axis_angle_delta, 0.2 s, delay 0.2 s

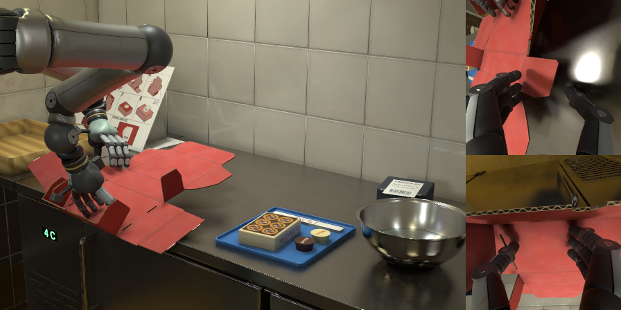R 462 -37 21, 46 -3 -89, 6 100 0, 82, tips 0 -51 145, 23 49 146, 0 49 147, -23 50 147. L 647 161 46, -22 -60 -77, -2 79 -61, 71, tips 0 45 145, 23 -44 147, 0 -44 147, -23 -44 147. Base. Camera -558 -1325 632, 73 63 -28, 65 -76 0

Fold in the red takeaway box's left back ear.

right position: 0.0 -0.1 -0.3; rotation: -0.95 0.29 0.12 0.6; gripper: 8.2; thumb: 0.0 0.0 -0.1; index: 0.0 0.0 0.0; middle: 0.0 0.0 0.0; ring: 0.0 0.0 0.0
left position: -0.2 0.0 0.0; rotation: 0.42 0.89 0.19 0.1; gripper: 7.2; thumb: 0.0 0.1 0.0; index: 0.0 0.0 0.0; middle: 0.0 0.0 0.0; ring: 0.0 0.0 0.0
base: 0.0 0.0 0.0
